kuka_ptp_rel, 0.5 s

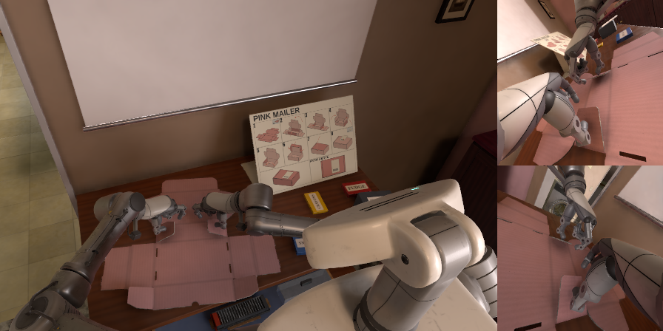R joints 40 23 -57 95 25 -47 26, 657 59 795, 17 19 -97, 67 70 25, 28, tips 15 20 122, 17 81 123, 6 47 80, -10 44 71. L joints 42 45 -45 86 96 -50 -47, 683 169 796, 7 -25 -97, -30 92 -26, 27, tips 15 -20 122, 17 -80 124, 6 -47 80, -11 -43 71. Torso joints 710. Base. Camera -63 258 1745, 67 -30 -68, -36 -93 6

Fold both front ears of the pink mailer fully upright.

R: PTP_REL {A1 2.37, A2 14.63, A3 -1.14, A4 15.55, A5 14.68, A6 -4.38, A7 -4.83}
R: GRIP(27.5)
R: SET_thumb({thumb_x 0.4, thumb_y 1.6, thumb_z -0.1})
L: PTP_REL {A1 2.18, A2 6.92, A3 3.48, A4 -2.16, A5 8.13, A6 -13.91, A7 -10.13}
L: GRIP(26.8)
L: SET_thumb({thumb_x 0.4, thumb_y -1.1, thumb_z -0.1})
